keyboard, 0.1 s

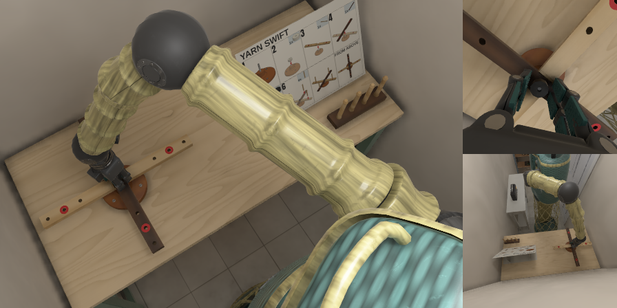R -354 1192 413, 0 100 1, 82 1 -57, 43. Base. Camera 2116, -2 93 37, 100 2 0

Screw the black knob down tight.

> q12
